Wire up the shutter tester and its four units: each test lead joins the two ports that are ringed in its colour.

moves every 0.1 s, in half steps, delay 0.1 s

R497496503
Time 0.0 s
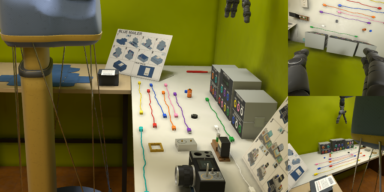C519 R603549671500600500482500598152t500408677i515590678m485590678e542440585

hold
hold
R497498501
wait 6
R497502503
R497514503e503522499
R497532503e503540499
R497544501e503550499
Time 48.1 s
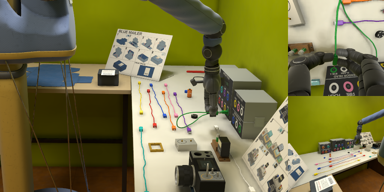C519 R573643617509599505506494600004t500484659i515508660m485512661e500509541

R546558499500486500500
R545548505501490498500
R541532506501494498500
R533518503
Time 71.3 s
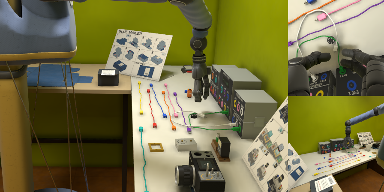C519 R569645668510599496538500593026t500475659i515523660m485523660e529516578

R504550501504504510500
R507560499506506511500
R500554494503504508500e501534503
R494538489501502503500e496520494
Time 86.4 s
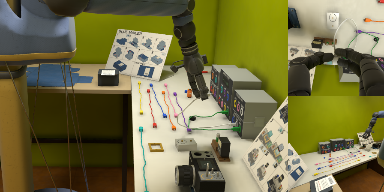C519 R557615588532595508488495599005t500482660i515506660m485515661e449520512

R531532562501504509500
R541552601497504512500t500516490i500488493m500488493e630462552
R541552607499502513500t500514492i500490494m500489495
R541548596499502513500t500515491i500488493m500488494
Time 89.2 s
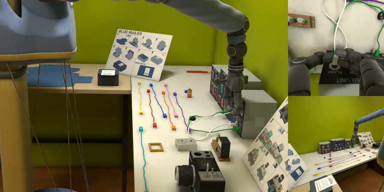C519 R595640615506600507492493599005t500482660i515505660m485515661e508512549

hold
R506496502t500524483i500481488m500481488
R512496503t500529478i500477484m500476485
R517494505
R524492505t500529478
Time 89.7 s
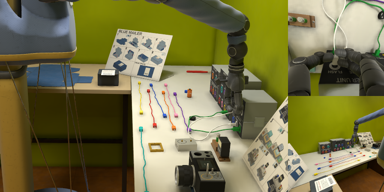C519 R595640615506600507492493599005t500483660i515505660m485514660e509512550

R525494503
hold
hold
R507496503e503496503
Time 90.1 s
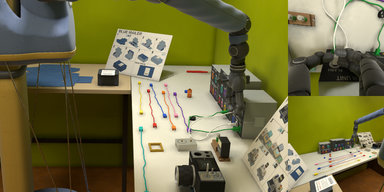C519 R596639615506600507492493599004t500483660i515505660m485514660e510512551

R497496501e498494499
R495496502e497500497
hold
hold
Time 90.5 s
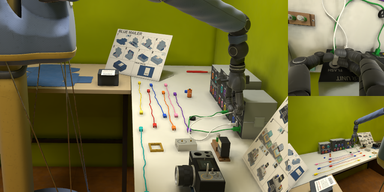C519 R596639615507600507492493599004t500483660i515505660m485514660e509511550

hold
hold
Rt500522484i500486490m500484490
Rt500507493i500504497m500497496
Rt500495498i500516500m500507499
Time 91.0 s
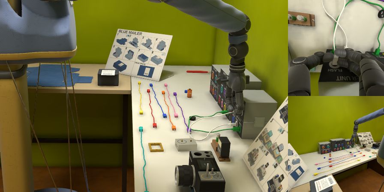C519 R596640615507600507492493599004t500483660i515505660m485514660e509511550

R499496502t500493499i500518501m500509500
Rt500492500i500515502m500508500
Rt500496501i500506501m500504501
Rt500499500i500501500m500501500
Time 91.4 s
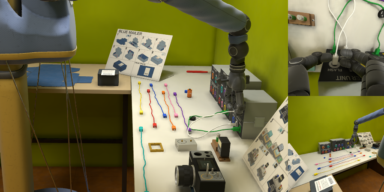C519 R596639616507600507492493599023t500477658i515522660m485522660e509511550

R497496501i500499500
Rt500501500i500499500m500499500
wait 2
R496480500t500499500i500501500m500501500
R487464499
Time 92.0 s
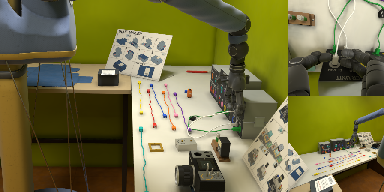C519 R596639615507600507492493599024t500476659i515523660m485523660e509511550

R464454498
R435452500500502500500
R410460515500512500500e457494461
R399474533499526502500e466494471
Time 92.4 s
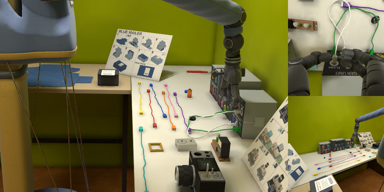C519 R589631615507599507492493599026t500475659i515524660m485524660e503509544

R413490551497538501500
R433504566497546501500
R446512571497550501500
R450514570497552501500
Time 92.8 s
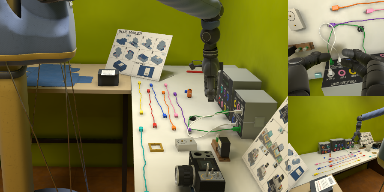C519 R570628625510599504519494598026t500475659i515524660m485524660e500508541

R451514569499552502500e542504541
R451512569500550500500e544502546
R451512569498550499500e545506548
R451512569497552501500e550510557
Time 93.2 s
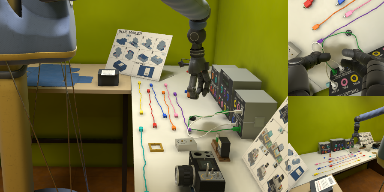C519 R560632640510599498555496583026t500475659i515524660m485524660e509509550

R453512569499552502500e551510561
R453512569499550502500e549508565
R451514569499550502500e550490574
R455514564497552501500e548484573
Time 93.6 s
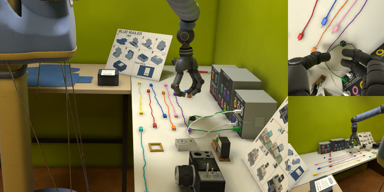C519 R550635655508599493583497556026t500475659i515524660m485524660e520510564

R462520556499550502500e539502563
R469532544499546504500
R481532525499536502500
R492526510500524500500
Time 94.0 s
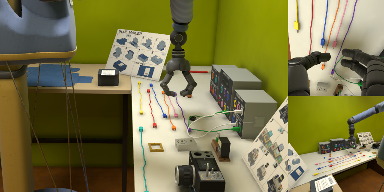C519 R542640665504599489597499525026t500475659i515524660m485524660e530510579

R497512503500512500500
R497500501
hold
hold
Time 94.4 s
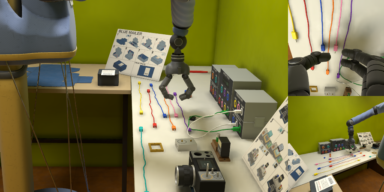C519 R541645667502599488600500510026t500475659i515524660m485524660e531513581

R499512502501500503500
R499530502504500506500
R498550499505500509500
R501560498505500509500e498540495
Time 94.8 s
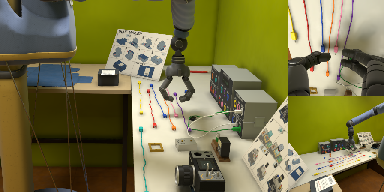C519 R541648668499599490599502510026t500475659i515524660m485524660e531515581

R498560499504500506500
R497550501501500503500
R497538501
R497524501
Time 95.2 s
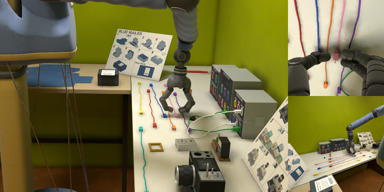C519 R541660667494599492599507510026t500475659i515524660m485524660e532523582

R497510501
hold
Ri500499500
Rt500500501
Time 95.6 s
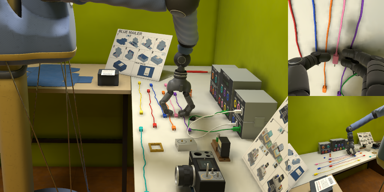C519 R541664667493599492599508510026t500475658i515524660m485524660e532525582

R497504501501500498500
Rt500505501i500495500m500495500
R497502501
R497500501i500495500m500495500e501496503
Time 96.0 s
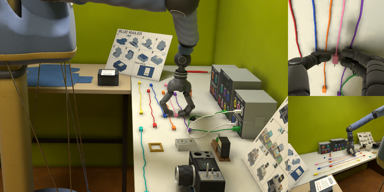C519 R541664667493599492599508510022t500477658i515522660m485521660e532525582

Rt500504500i500495500m500495500e500498500
Ri500495500m500495500
Rt500503500i500495500m500495500
Rt500503500i500495500m500495500
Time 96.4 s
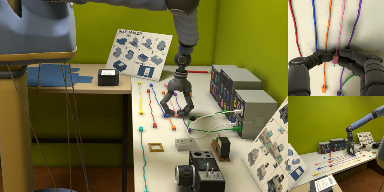C519 R541664667493599492599508510013t500481658i515516660m485516660e532524582

Rt500498500i500495500m500500499
Ri500495500m500501499
Ri500495500
R496500500i500495500
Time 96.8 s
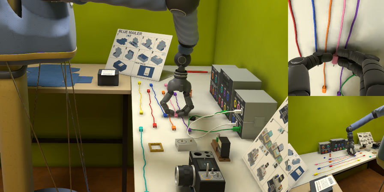C519 R541664667493599492599508510010t500480658i515511660m485515660e532524582

Ri500495500
Rt500503500i500499499m500499500
Rt500509497i500495497m500494498
Rt500514493i500491494m500490495
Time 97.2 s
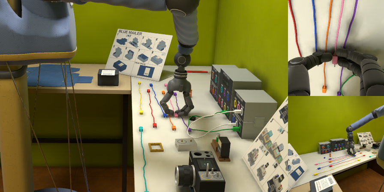C519 R541664667493599492599507510010t500479658i515507660m485516660e532524582

Rt500516492i500489493m500488494
Ri500488493m500488494
hold
R497500501
R497496501
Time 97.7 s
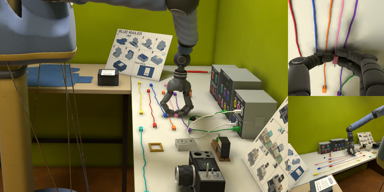C519 R541664667494600492599507510006t500483657i515508660m485514660e532524582

R497488501
R499472502500498500500
R500450504500492500500
R504436510499482497500
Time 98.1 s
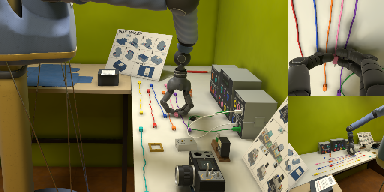C519 R541662667494600492599507511006t500483658i515508660m485515660e531523581

R515430521500466496500e505454509
R525436529501454496500e509450521
R531448536501448496500
R534464539501448496500
